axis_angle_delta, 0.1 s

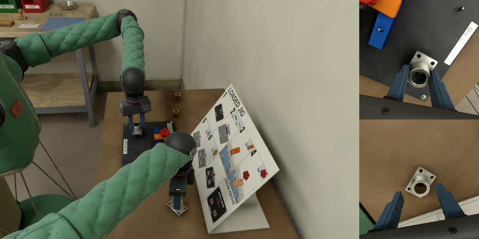R 659 -444 58, 0 0 -100, 26 96 0, 54. L 574 -76 63, 1 0 -100, -99 -17 -1, 33. Camera 519 -959 764, 20 77 -61, 97 -22 4

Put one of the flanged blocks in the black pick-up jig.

right position: 0.1 0.1 0.1
left position: 0.1 0.1 0.0; gripper: 2.3
